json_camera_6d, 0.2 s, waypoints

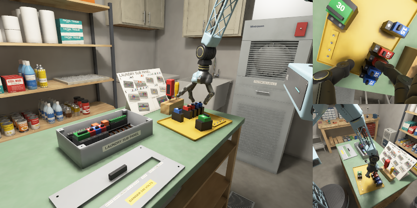R 257 -24 1063, -6 95 32, -88 -20 43, 51, tips 0 -38 176, 30 125 157, 0 36 178, -30 124 157. Camera 424, 1 -95 -31
{"arm": {"position": [0.257, -0.024, 1.063], "rotation": [-0.469, 0.258, -0.845, -0.882, -0.197, 0.429], "gripper": 0.051, "thumb": [0.000, -0.038, 0.176], "index": [0.030, 0.125, 0.157], "middle": [0.000, 0.036, 0.178], "ring": [-0.030, 0.124, 0.157]}}

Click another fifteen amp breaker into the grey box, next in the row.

{"arm": {"position": [0.278, -0.048, 1.158], "rotation": [-0.759, 0.188, -0.623, -0.650, -0.277, 0.708], "gripper": 0.050, "thumb": [0.000, -0.037, 0.176], "index": [0.030, 0.125, 0.157], "middle": [0.000, 0.036, 0.178], "ring": [-0.030, 0.124, 0.157]}}
